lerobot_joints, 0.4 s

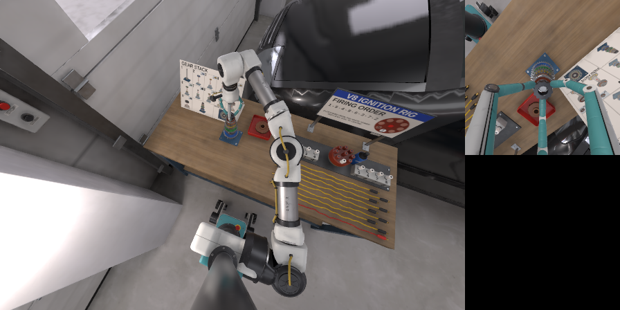R joints 122 -14 -101 33 -64 100 -149, 622 202 233, 0 0 -100, 96 27 0, 35, tips 0 -23 198, 21 12 199, -20 12 198. Torso joints 230. Camera 168 19 926, 33 13 -93, 35 -94 0
{"j1.pos": 121.8, "j2.pos": -14.1, "j3.pos": -101.2, "j4.pos": 32.8, "j5.pos": -64.2, "j6.pos": 99.6, "j7.pos": -148.8, "grip.pos": 20, "thumb_x.pos": 0.0, "thumb_y.pos": -22.8, "thumb_z.pos": 198.2, "index_x.pos": 21.3, "index_y.pos": 12.5, "index_z.pos": 198.6, "middle_x.pos": -20.5, "middle_y.pos": 12.1, "middle_z.pos": 198.4, "t1.pos": 229.8}

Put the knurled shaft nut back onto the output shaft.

{"j1.pos": 121.5, "j2.pos": -13.7, "j3.pos": -102.5, "j4.pos": 34.1, "j5.pos": -63.1, "j6.pos": 98.4, "j7.pos": -132.4, "grip.pos": 11, "thumb_x.pos": 0.0, "thumb_y.pos": -3.0, "thumb_z.pos": 192.2, "index_x.pos": -6.5, "index_y.pos": -3.4, "index_z.pos": 187.9, "middle_x.pos": 6.2, "middle_y.pos": -3.1, "middle_z.pos": 187.5, "t1.pos": 230.5}
